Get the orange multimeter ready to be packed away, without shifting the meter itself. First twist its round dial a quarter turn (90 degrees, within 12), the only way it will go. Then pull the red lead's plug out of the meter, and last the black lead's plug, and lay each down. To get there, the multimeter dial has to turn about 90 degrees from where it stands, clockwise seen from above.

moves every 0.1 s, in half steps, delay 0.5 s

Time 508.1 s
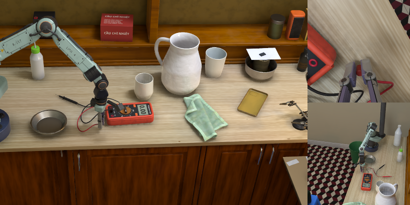C540 R464836610500600500472500404008e420739623

hold
R500500500500500500512
hold
hold
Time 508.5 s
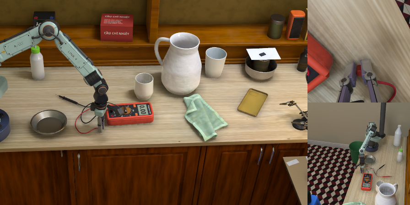C540 R464839610500600500472500404008e421741623

hold
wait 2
R500492500
R500478500
R500456500
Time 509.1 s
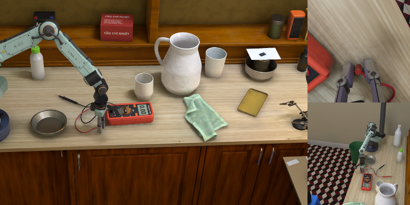C540 R464839610500600500472500404020e421741623

R500430500
R509420513500498500500
R522424536500494500500
R537448560500490500500
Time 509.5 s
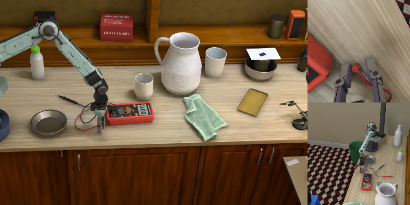C540 R464839610500600500472500404020e420740623

R544478574500488500500
R543498570500490500500
R533508557500492500500
R524506537
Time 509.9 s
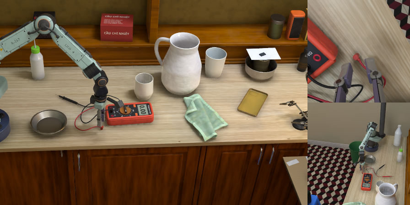C540 R464828610500600500472500404020e417734623

R512504519
hold
hold
hold
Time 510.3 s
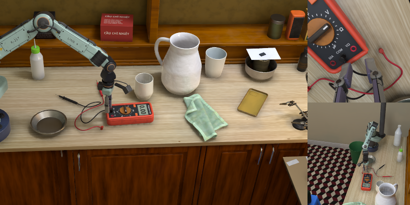C540 R472822623500600500479500402020e417736625

R499510498500498500500
R499522498
R498532500
R498532500
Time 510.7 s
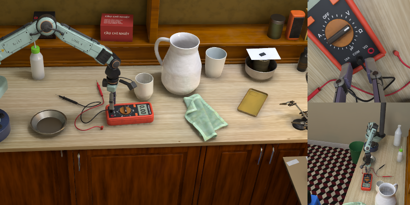C540 R474823626500600500480500402020e418737626

R498530500
R500526500
R500518500
hold
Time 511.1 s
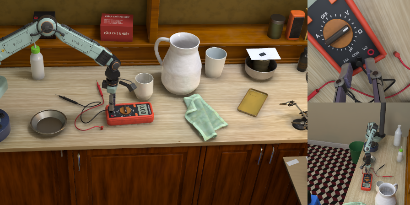C540 R474826626500600500481500402020e419739626

hold
R500504500500500500490
R500504500500500500490
R500504500500500500490
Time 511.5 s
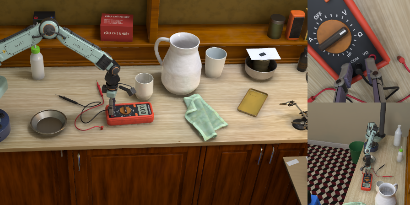C540 R474831626500600500481500402020e420742627

R500504500500500500485
hold
hold
hold
hold
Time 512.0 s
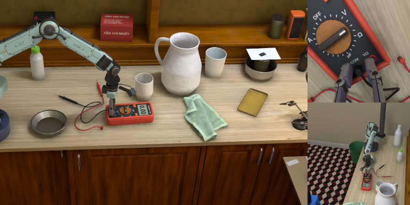C540 R474831626500600500481500402015e420742627

hold
R500504500501500504500
R500502500502500509500
R500502500501500513500
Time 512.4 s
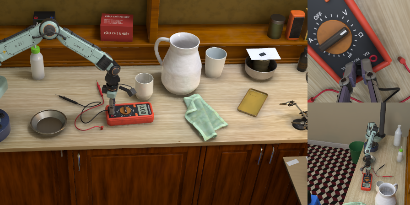C540 R474831626500600500481500402008e420742627

R500502500503500513500
R500502500502500509500
R500504500
hold
hold
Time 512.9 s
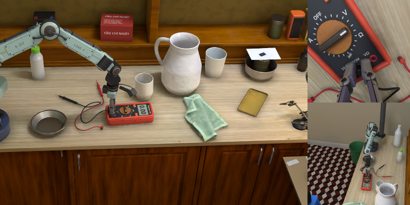C540 R474831626497600501481500402008e421743625

R500498500
R498488500
R489474495
R475466492499500496500
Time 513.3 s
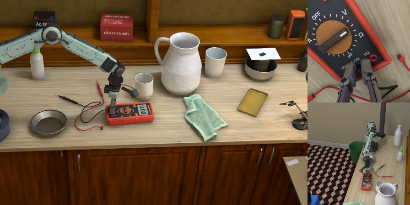C540 R474830626492600501481500402008e422745623

R444480484498500491500
R419506476497500487500
R430544477497500489500
R458568486
R485568494
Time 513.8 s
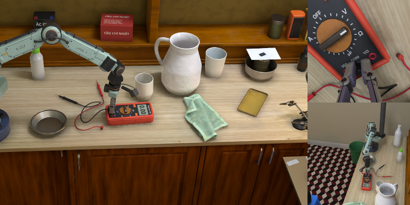C540 R473828626493600501481500402008e420741624

R496552499
R500528500
hold
hold
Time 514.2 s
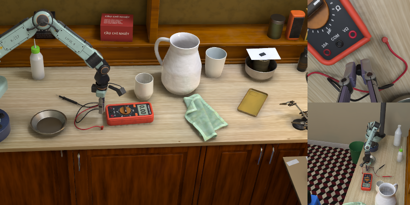C540 R461830622500600500481500402008e415735630

hold
R500500500500500500516
hold
hold
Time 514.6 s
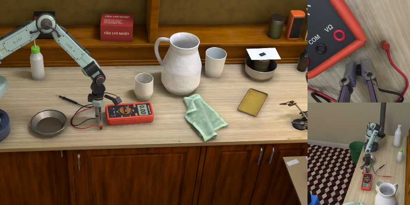C540 R460839622500600500481500402008e417739631

hold
hold
hold
R500496500
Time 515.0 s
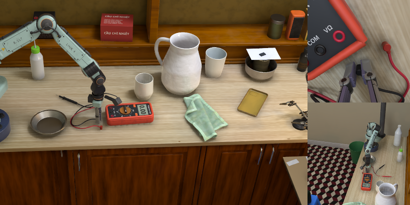C540 R460839622500600500481500402010e417739631

R502482500
R504462499
R511432498
R517408496
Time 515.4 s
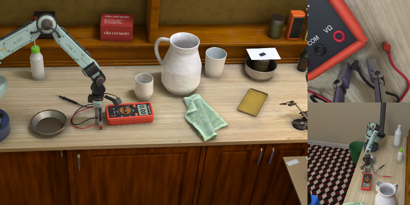C540 R460839622500600500481500402024e417739631

R528394494
R532394493
R530412495
R522436495
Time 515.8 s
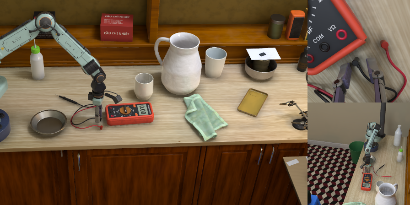C540 R461833622500600500481500402024e415736630

R511466497
hold
R502498500
hold
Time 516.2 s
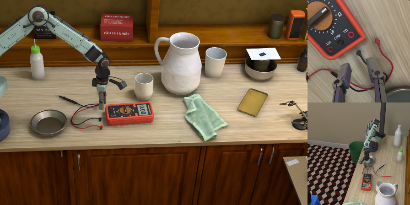C540 R466815621500600500481500402024e412728626

hold
R500500500
hold
hold
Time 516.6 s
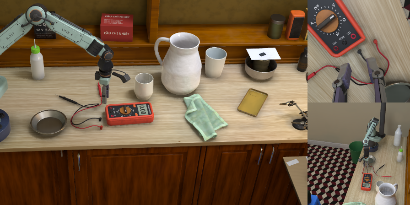C540 R468810621500600500481500402024e411727625

hold
hold
hold
hold
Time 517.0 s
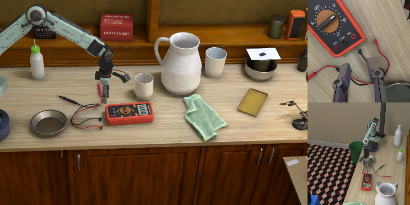C540 R468810621500600500481500402024e411727625

hold
hold
hold
hold
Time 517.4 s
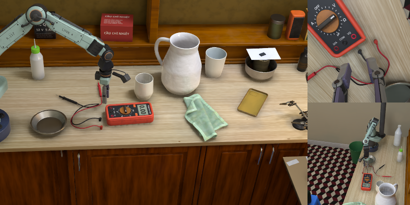C540 R468810621500600500481500402024e411727625

done
